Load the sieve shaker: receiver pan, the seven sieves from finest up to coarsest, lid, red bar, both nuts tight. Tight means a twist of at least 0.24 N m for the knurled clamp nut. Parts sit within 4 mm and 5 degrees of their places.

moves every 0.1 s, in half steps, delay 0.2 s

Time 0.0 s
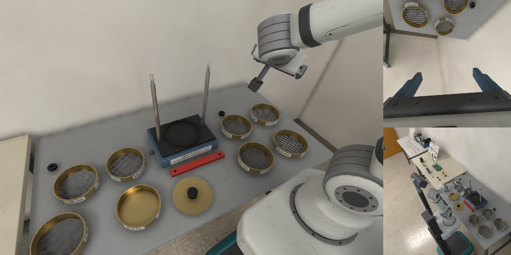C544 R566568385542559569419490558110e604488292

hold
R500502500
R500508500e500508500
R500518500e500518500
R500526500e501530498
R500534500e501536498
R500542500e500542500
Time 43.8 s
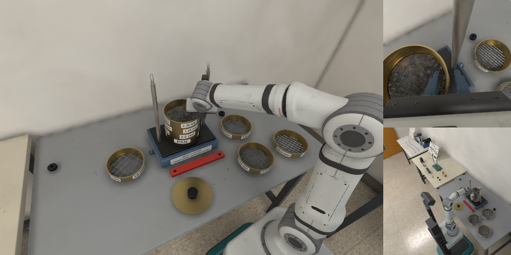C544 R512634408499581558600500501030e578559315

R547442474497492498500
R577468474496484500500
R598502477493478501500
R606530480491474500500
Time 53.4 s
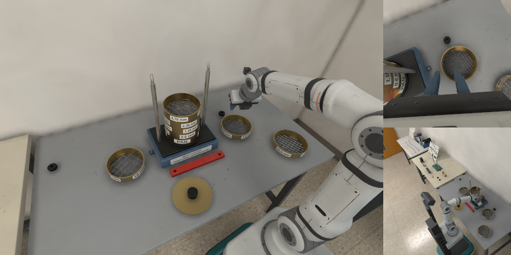C544 R554636419491587548599501517030e589558307

R580576529504492500500
R575574531504494500500
R567568529504496500500
R547552522
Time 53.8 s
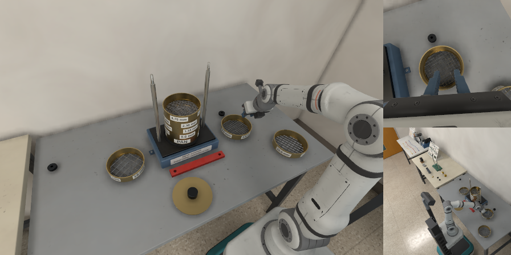C544 R570651425488586550597500523030e589558314

R528536516
R512518507
R503506502
hold
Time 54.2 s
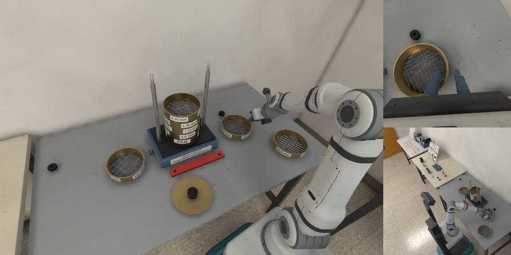C544 R581662430486585551597500525030e590560324

hold
R496514507
R493530517
R491544525
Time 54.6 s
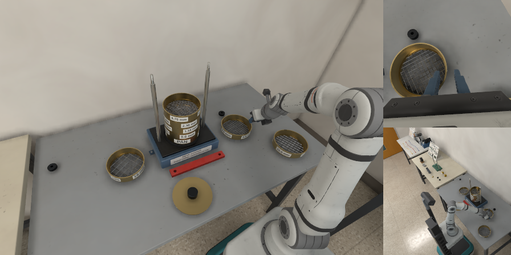C544 R581663430487585551597500525030e590560325

R490546526
R490538522
R493528517
R496512507
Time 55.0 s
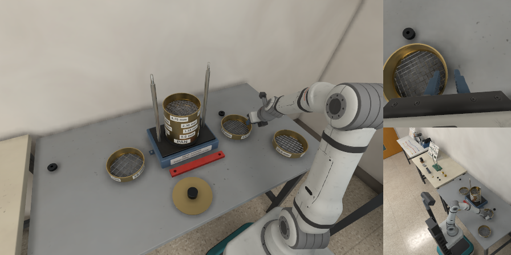C544 R579671434487585551597500525030e589562333

R499504502
hold
R500500500500500500470
hold
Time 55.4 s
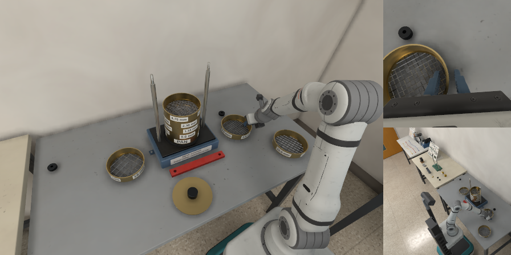C544 R578675437487585551597500525030e589564338

hold
hold
hold
hold
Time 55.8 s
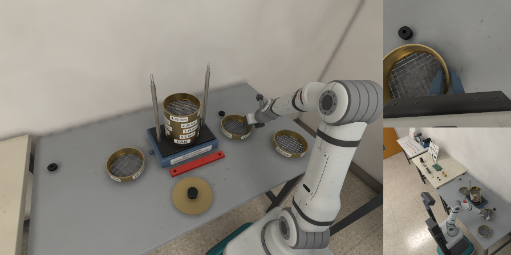C544 R578675437487585551597500525008e589564338

hold
hold
R501496498
R501482498
R502466497
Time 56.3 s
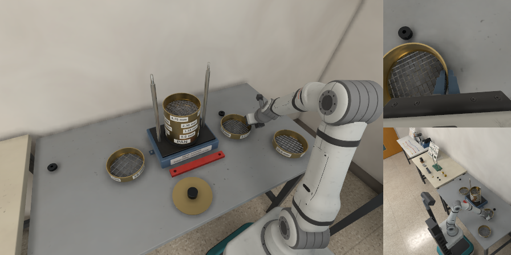C544 R578675437487585551597500525005e589564338

R500448496
R501442494
R501450494
R500466496
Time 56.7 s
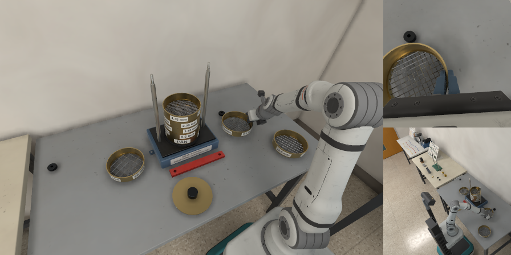C544 R579668436487585551597500525005e589562333

R498484499
hold
hold
hold
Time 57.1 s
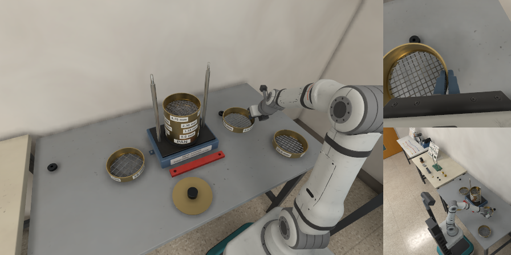C544 R579662435487585551597500525005e589561328

R495478488
R489456475499502502500
R477430459
R469418450499504502500
R464410443501506503500
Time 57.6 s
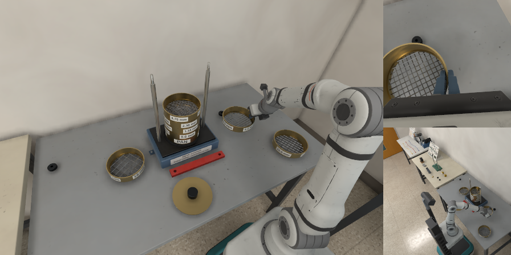C544 R578658433487585551597500524005e589560324

R462410442501508503500
R462410442499508502500
R460410441499506502500
R459412438499506502500
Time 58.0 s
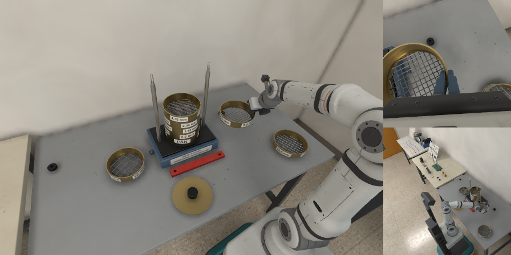C544 R571640422489585552598500520005e590558306

R455414438499506502500
R446420437499508502500
R436426438499508502500
R424440443499508502500
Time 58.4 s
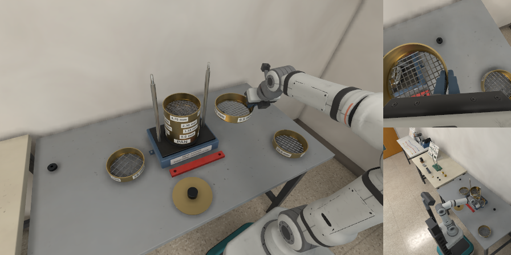C544 R563623409492585552599500516005e594559291

R411454450501508503500
R398470465501508503500
R390484479498508503500
R386498502498508503500
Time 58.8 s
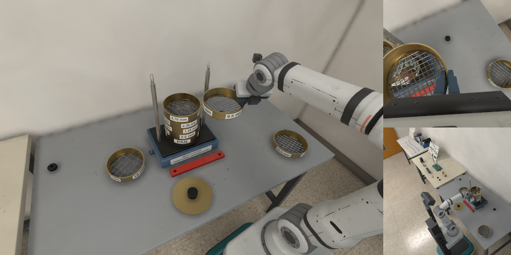C544 R545609396495584553600500508005e600559290

R390506520499508502500
R399512544499506502500
R414518559
R441526556501500503500
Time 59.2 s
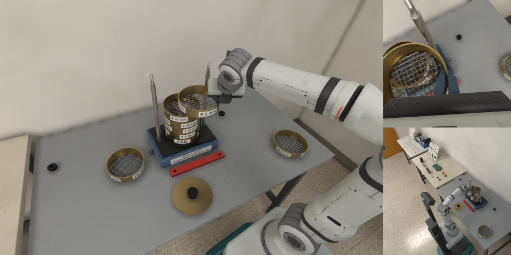C544 R526608396498585553600501502005e593558301

R466532540
R486530520
R496526507
R500520500
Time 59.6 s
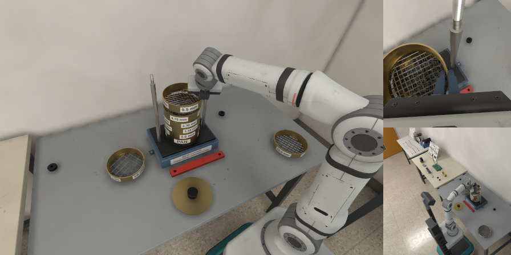C544 R512614407498585553600501501005e580559313

R500516500500500500525
hold
hold
hold
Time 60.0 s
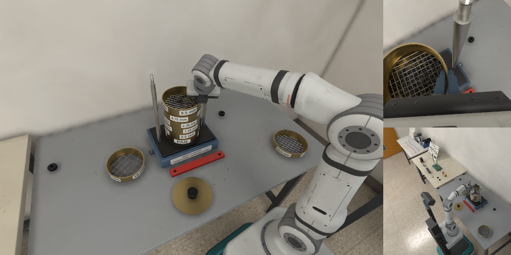C544 R512618408498585553600501501012e580559314

R500502500
hold
hold
hold
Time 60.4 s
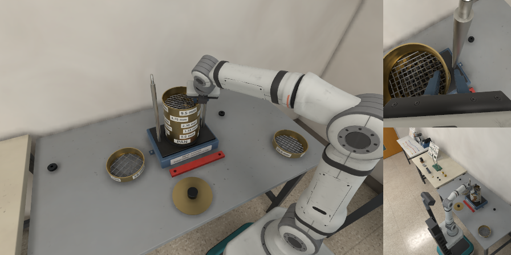C544 R512618408498585553600502501030e580559314

R501480494
R505460487
R523442481500502500500
R548442481
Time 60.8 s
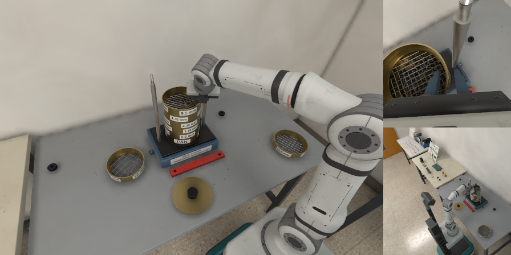C544 R512615406498585553600501501030e581559313

R579462483500504500500
R603490485500506500500
R611518487498508499500
R610532489498510499500
